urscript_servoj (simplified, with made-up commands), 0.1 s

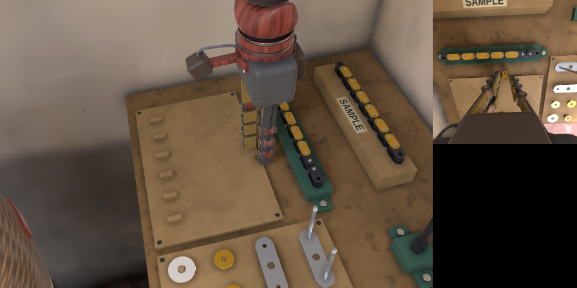R joints 13 23 40 93 0 23 13, 531 -117 801, 0 0 -100, -43 -90 0, 23. Torso joints 246. Base. Camera 249 -407 1281, 37 53 -76, 78 -62 -6
servoj([0.2315, 0.4078, 0.7039, 1.6204, -0.0026, 0.4061, 0.2189])
rq_move(210)
set_torso([0.246])
set_base([0.000, 0.000, 0.0000])

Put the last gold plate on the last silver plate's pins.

servoj([0.2323, 0.4285, 0.7110, 1.6077, -0.0032, 0.3929, 0.2101])
